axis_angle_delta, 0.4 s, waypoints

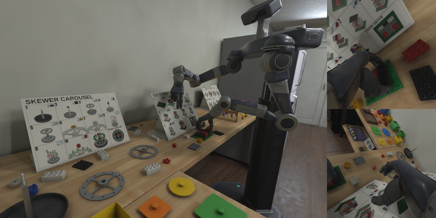R 501 40 196, -1 0 -100, 17 99 0, 71, tips 15 4 124, 23 89 125, 6 90 125, -10 40 66, -22 39 60. L 328 19 24, 0 -1 -100, -73 68 -1, 57, tips 16 -9 124, 24 -82 125, 6 -81 125, -10 -43 56, -22 -42 51. Base. Camera 634 961 373, -4 -98 -21, -100 3 2

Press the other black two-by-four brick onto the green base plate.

right position: 0.1 0.0 0.0; rotation: -0.30 0.95 0.04 0.1; gripper: 7.1; thumb: 0.0 0.0 0.0; index: 0.0 0.0 0.0; middle: 0.0 0.0 0.0; ring: 0.0 0.0 0.0; little: 0.0 0.0 0.0
left position: 0.0 0.0 0.0; rotation: -0.79 -0.58 0.18 0.1; gripper: 6.1; thumb: 0.0 0.3 0.0; index: 0.0 -0.2 0.0; middle: 0.0 -0.2 0.0; ring: 0.0 0.0 0.0; little: 0.1 0.1 0.1
base: 0.0 0.0 0.0
